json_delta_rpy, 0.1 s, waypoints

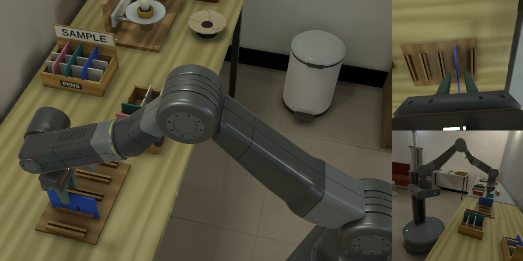R 653 297 97, -1 0 -100, -45 90 0, 31. Base. Camera -44 632 1119, 44 -50 -75, -75 -66 1

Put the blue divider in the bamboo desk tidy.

{"arm": {"position": {"x": 0.1, "y": 0.3, "z": -19.8}, "rotation": {"roll": 0.0, "pitch": -0.3, "yaw": 0.9}, "grip": 0.07}, "base": {"forward": -0.4, "left": -0.4, "turn_left": 0.0}}
